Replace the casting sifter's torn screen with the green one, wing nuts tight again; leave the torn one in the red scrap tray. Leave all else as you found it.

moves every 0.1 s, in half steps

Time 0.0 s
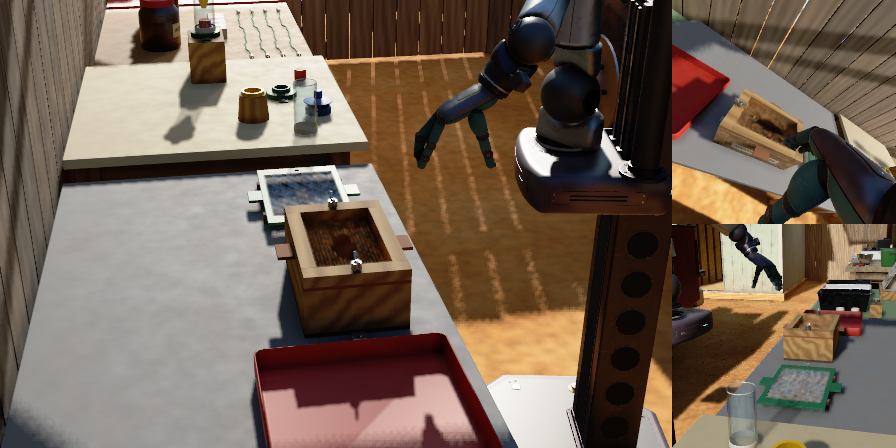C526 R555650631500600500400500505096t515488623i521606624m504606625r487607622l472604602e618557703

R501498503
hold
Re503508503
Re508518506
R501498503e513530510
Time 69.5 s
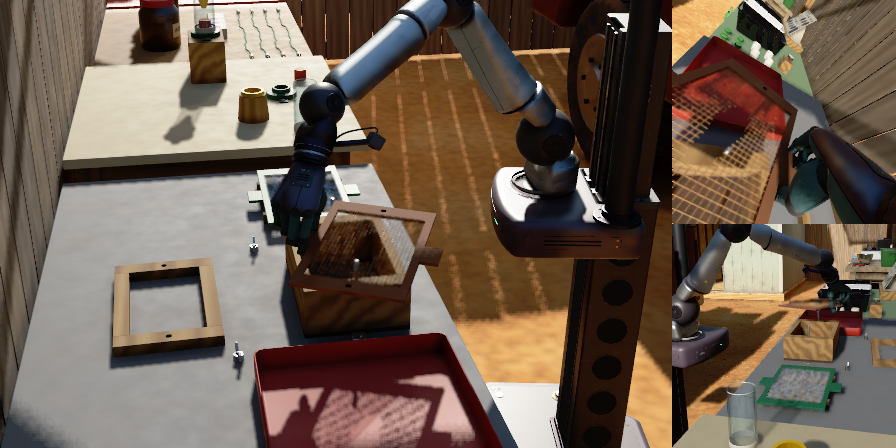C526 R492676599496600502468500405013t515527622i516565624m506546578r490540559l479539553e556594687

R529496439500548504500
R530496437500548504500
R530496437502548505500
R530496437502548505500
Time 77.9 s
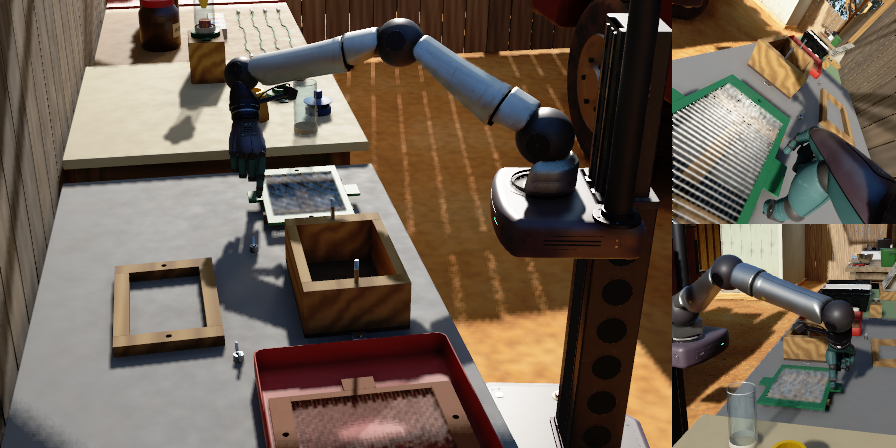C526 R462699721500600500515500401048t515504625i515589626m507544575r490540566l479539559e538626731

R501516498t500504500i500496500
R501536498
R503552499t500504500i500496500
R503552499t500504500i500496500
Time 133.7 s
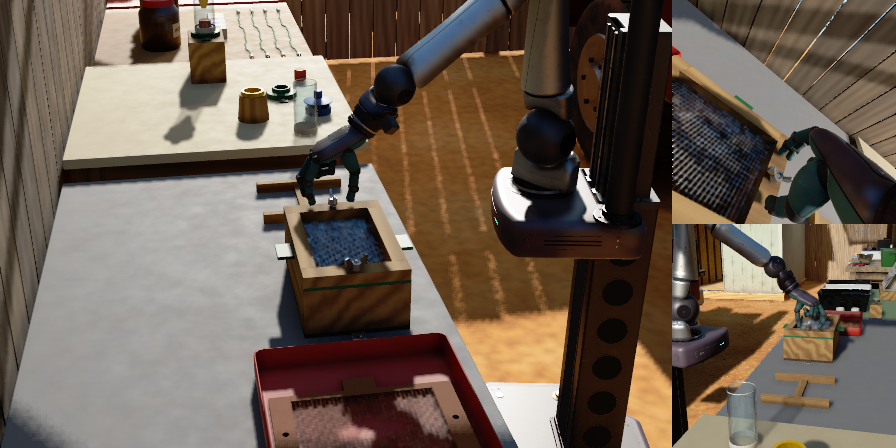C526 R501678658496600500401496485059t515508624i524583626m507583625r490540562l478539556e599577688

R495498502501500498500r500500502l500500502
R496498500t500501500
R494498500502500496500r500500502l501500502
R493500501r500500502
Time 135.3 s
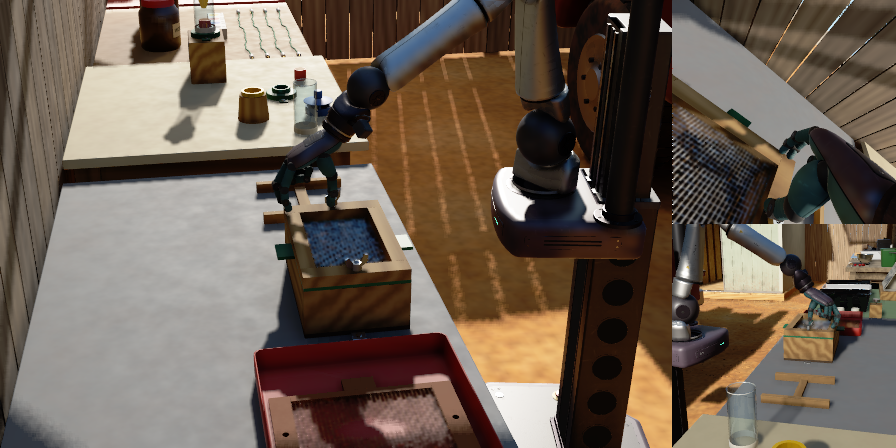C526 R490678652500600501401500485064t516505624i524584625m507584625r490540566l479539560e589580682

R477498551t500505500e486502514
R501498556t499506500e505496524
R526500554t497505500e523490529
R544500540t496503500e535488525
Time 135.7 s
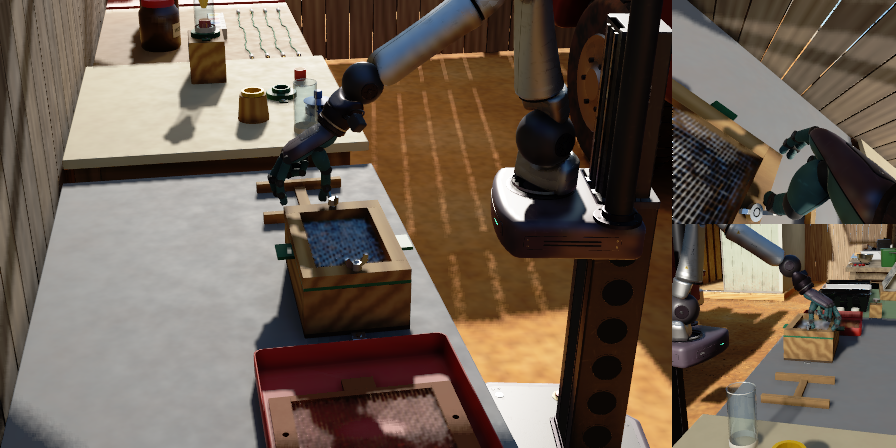C526 R489678660500600500401500486056t518513625i524584625m507584625r490540566l479539560e588580684

R557500519t495500500e544488520
R557500493
R548500472t498496500
R528500458t500495500
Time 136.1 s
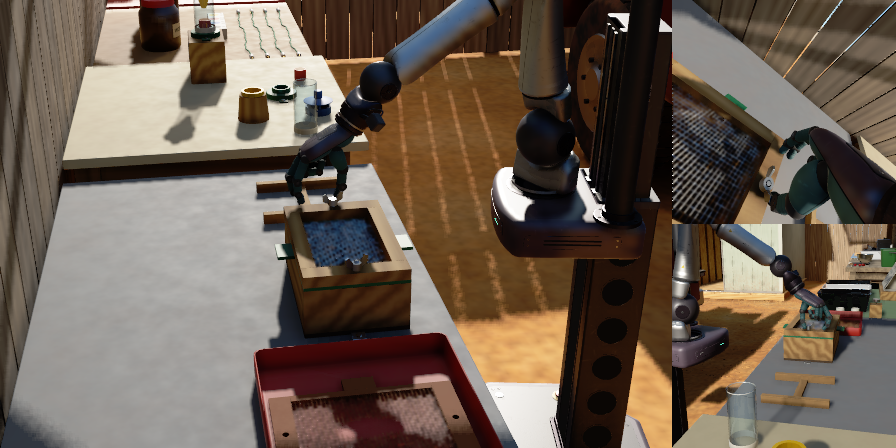C526 R497678659500600501401500485056t512514624i524584625m507584625r490540566l479539560e594578687

R510500450t501494500
R487500452t503494500
R467500458t504496500
R453500478t505499500
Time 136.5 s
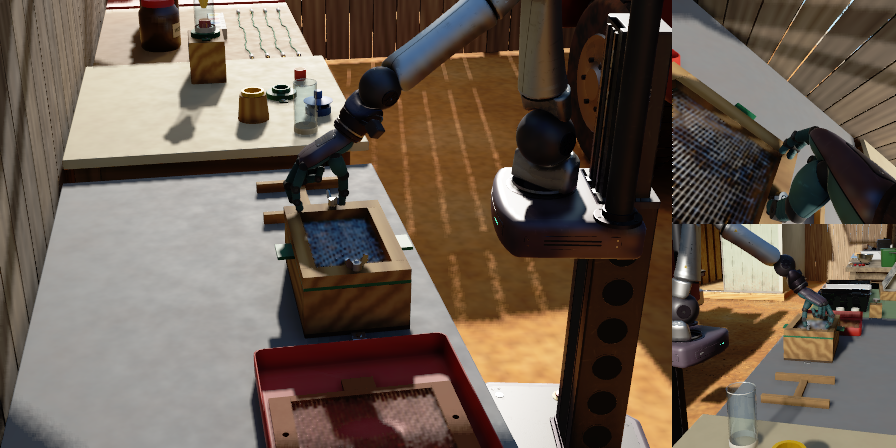C526 R495679652500600501401500485065t512505624i524584625m507584625r490540566l479539560e593579683

R445498501t506502500
R453498526t505504500
R466498547t503506500
R490498556t500507500
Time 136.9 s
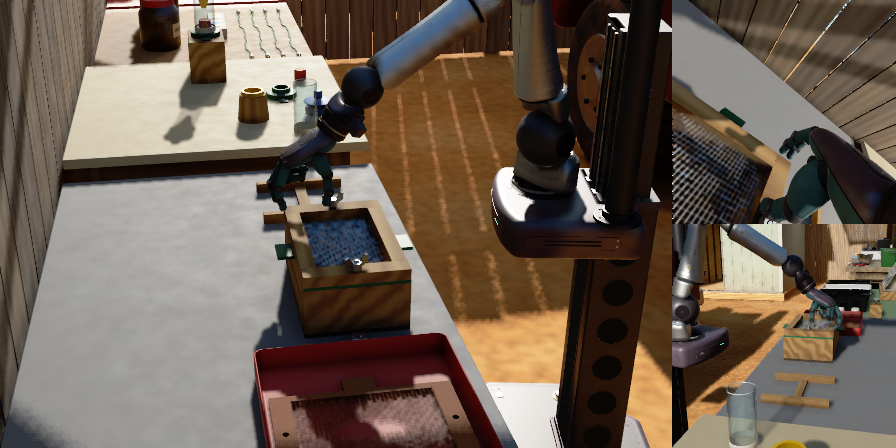C526 R488679655500600501401500485064t520505624i524584625m507584625r490540566l479539560e587580682

R513500557t498507500
R535500547t495506500
R551500529t493504500
R554500511t492500500
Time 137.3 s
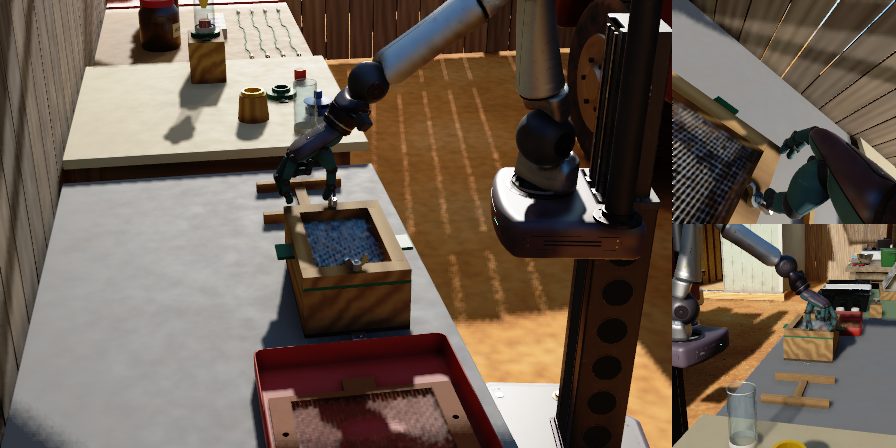C526 R492678661500600500401500486054t518516624i524584625m507584625r490540566l479539560e590579686

R548502494t492497500
R534500486t496495501
Rt499494501
Rt501494500
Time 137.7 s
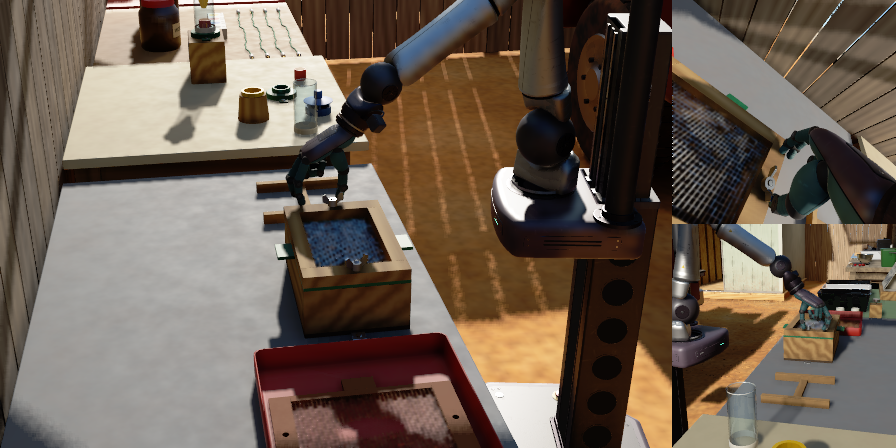C526 R497679660500600501401500485058t511512625i524584625m507584625r490540566l479539560e594578687

Rt503495500
Rt504496500
Rt504497500
Rt504498500
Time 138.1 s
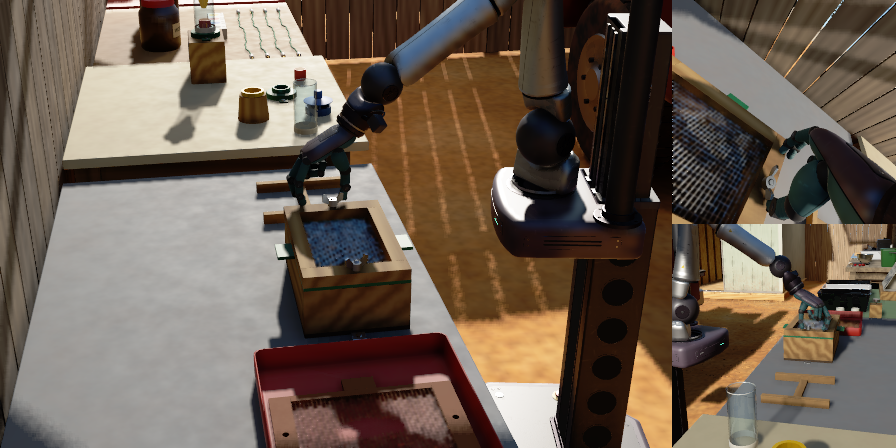C526 R497679660500600501401500485062t512507624i524584625m507584625r490540566l479539560e595578687

Rt504499500
Rt504500500
R503498497t504501500
R506498490
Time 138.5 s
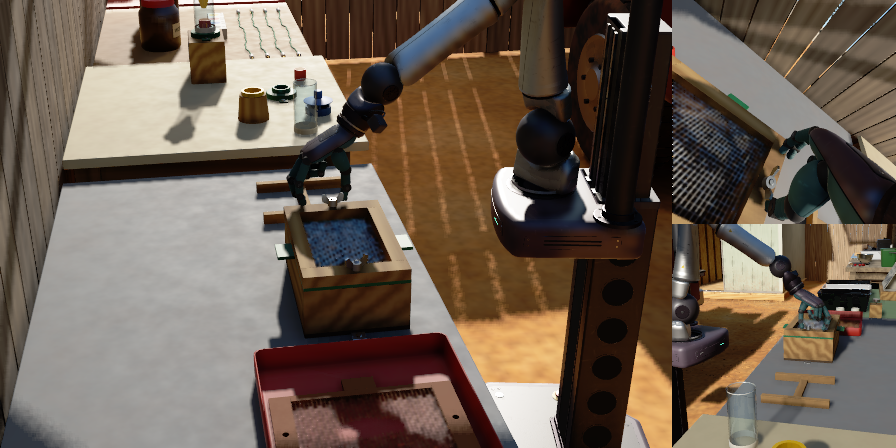C526 R497679659500600501401500485062t514507624i524584625m507584625r490540566l479539560e595578687

R507498477t504501500
R504500463t504502500
R491500458
R475500460
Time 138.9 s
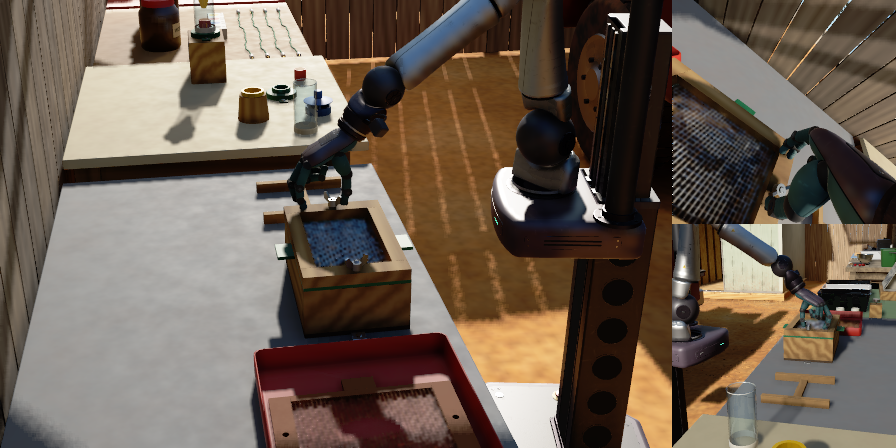C526 R497679654500600501401500485061t515508624i524584625m507584625r490540566l479539560e594578685

R459500474t503502501
R449498492
R450498516
R460498540t501505500
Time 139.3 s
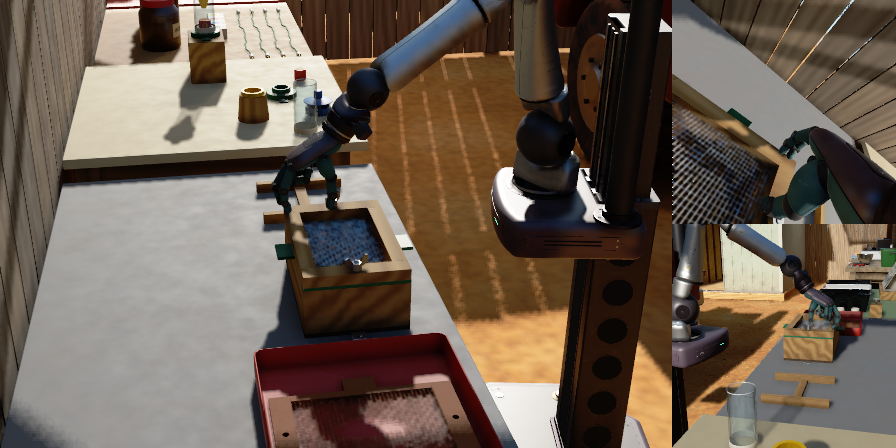C526 R490679652500600501401500485063t518506625i524584625m507584625r490540566l479539560e588580682

R480500554
R504500560t498506500
R526500552t496505500
R546500536t494503500
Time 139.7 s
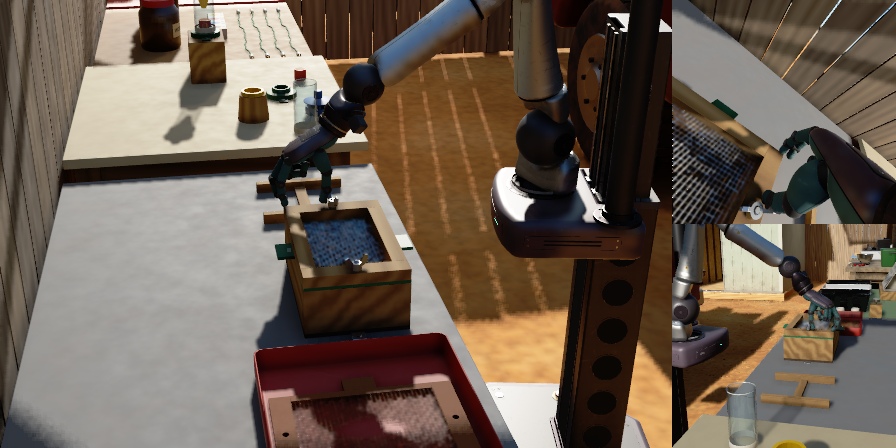C526 R490679660500600500401500485056t520514625i524584625m507584625r490540566l479539560e588579685

R556500516t493500499
R555500492t493497499
R544500471t496495499
R528500453t499494500
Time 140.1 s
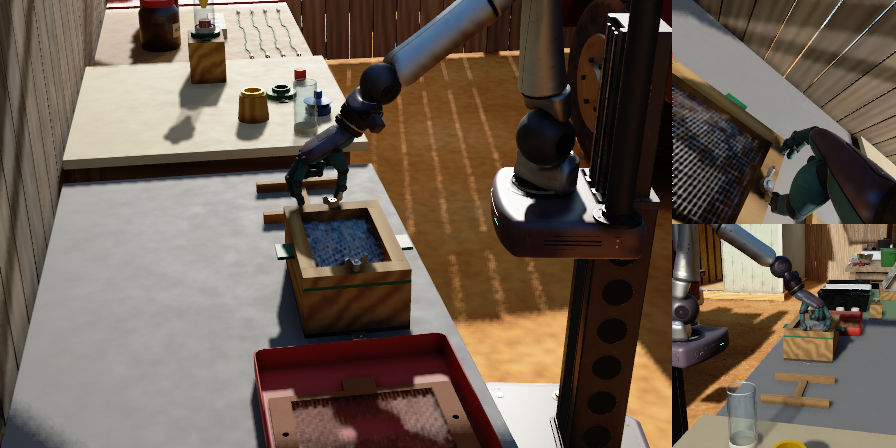C526 R497679659500600501401500485056t511514624i524584625m507584625r490540566l479539560e594578687

R508500449t501494500
R486500451t503494500
R465500464t505496500
R451498482t506499501
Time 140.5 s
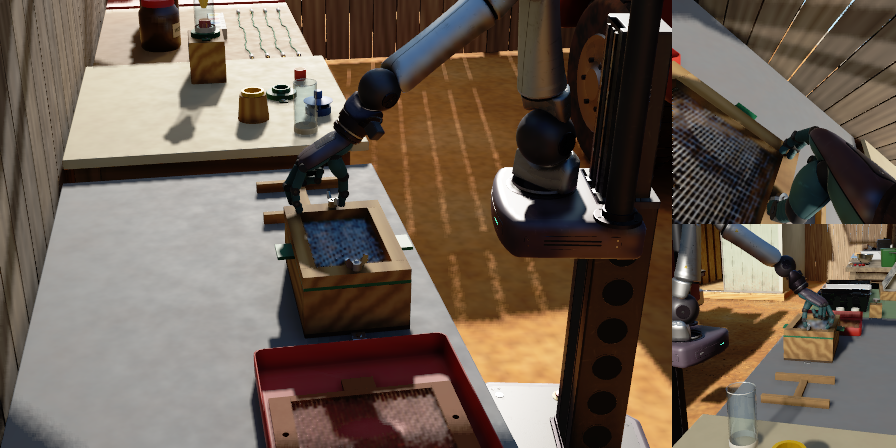C526 R496679652500600501401500485064t510506623i524584625m507584625r490540566l479539560e592579684

R448498505t506502501
R454498529t505504501
R470500548t503507501
R491498559t501508501
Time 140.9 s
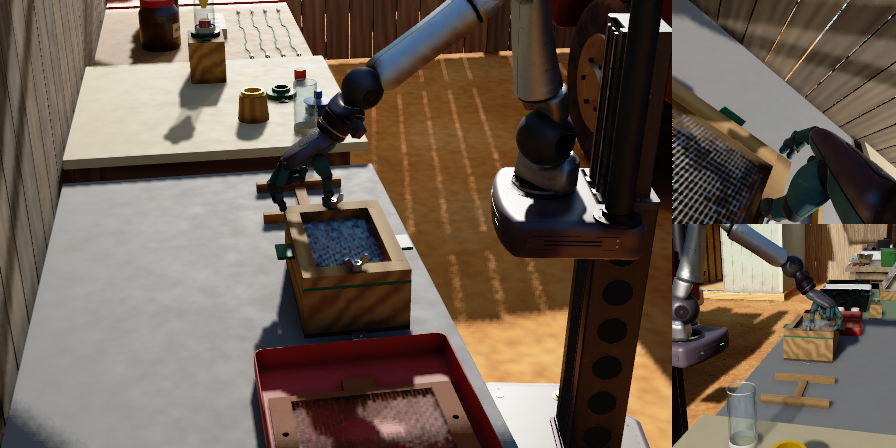C526 R488679655500600501401500485064t520505625i524584625m507584625r490540566l479539560e587580683

R515500558t498508500
R539500546t494507500
R551500528t492504499
R557500504500498500500t491500500
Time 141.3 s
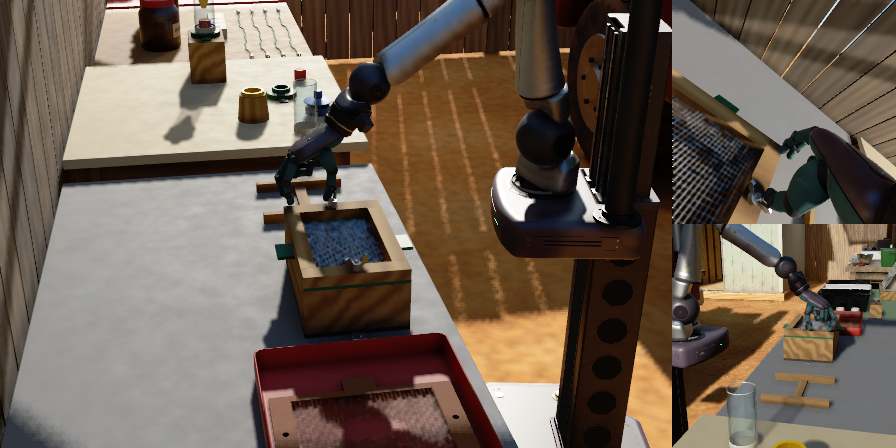C526 R493679662500600500401500486053t517516624i524584625m507584625r490540566l479539560e590579687

R551502480t493496500
R538500459t497494500
R516500450t500494500
R494498450t502494500
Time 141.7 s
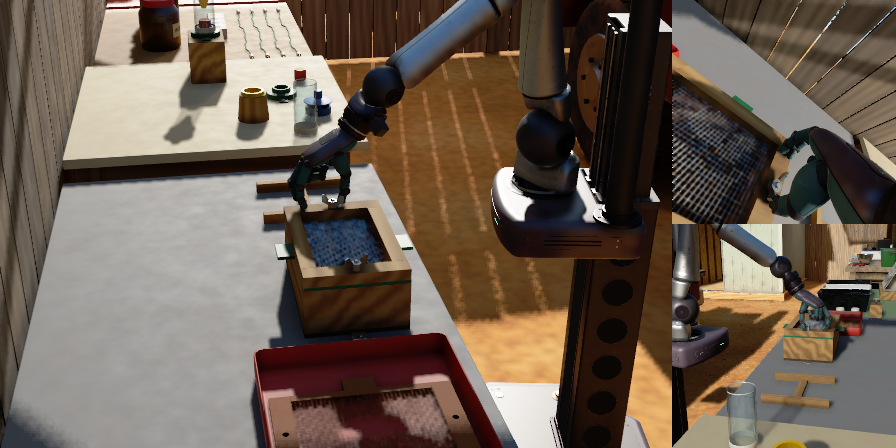C526 R498679656500600500401500485058t510511624i524584625m507584625r490540566l479539560e594578687

R476498458t504495500
R461498473t506497500
R456498491t507500500
R458498509t506503500
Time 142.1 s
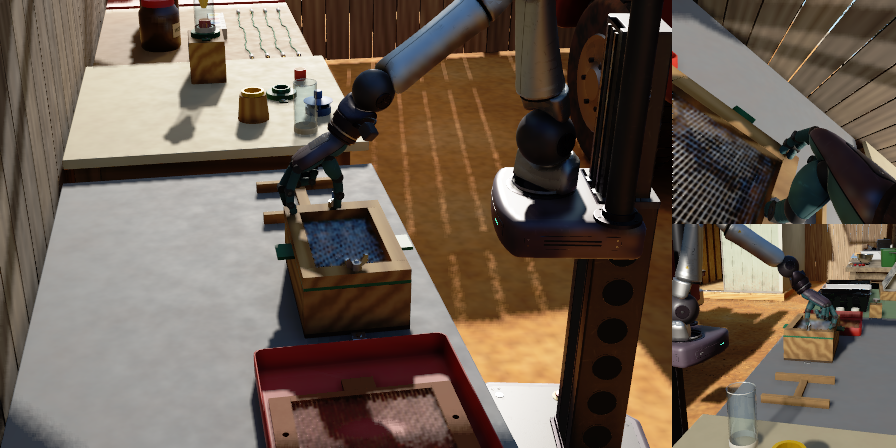C526 R493680652500600501401500485067t513503624i524584625m507584625r490540566l479539560e590579683

R466498519t505506500
R475498529t502507500
R483498530t500509500
R490498530t497510500
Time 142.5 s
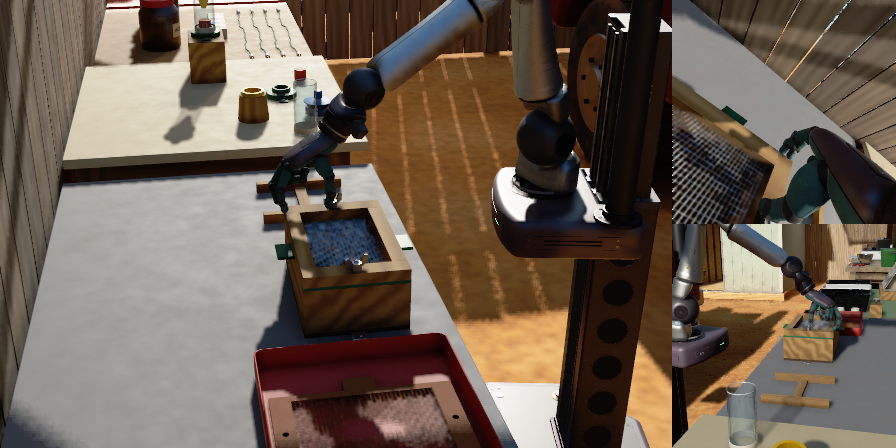C526 R489680654500600500401500485067t523503624i524584625m507584625r490540566l479539560e586580684

R493498527t494511500
Rt492512501
R497498518t490513501
Rt489513501
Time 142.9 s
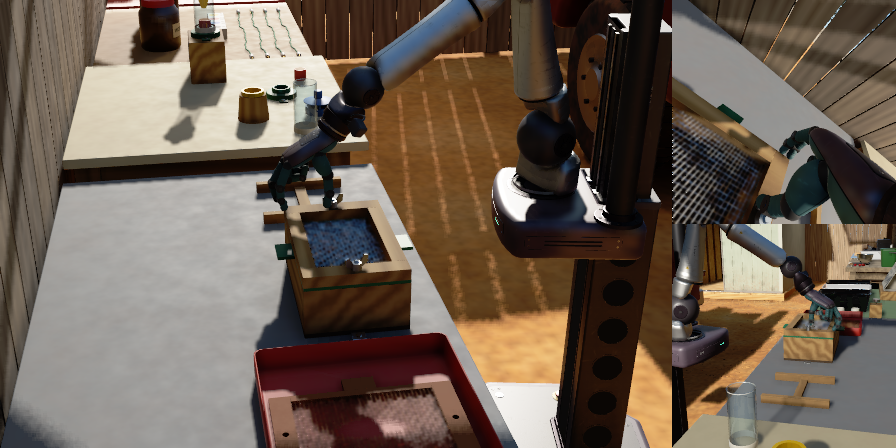C526 R489679656500600500401500485064t526506624i524584625m507584625r490540566l479539560e587580684

Rt487513500
Rt485512499
Rt483512499
Rt482511499
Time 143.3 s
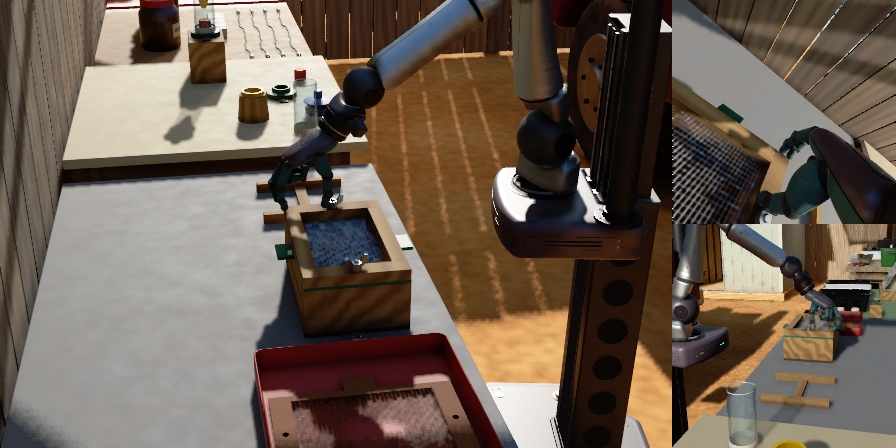C526 R489679656500600500401500486060t525510624i524584625m507584625r490540566l479539560e587580685

R495498513t480510498
Rt478510498
Rt476509498i500501500m500501500
R496500509t475498498i500510500m500510500
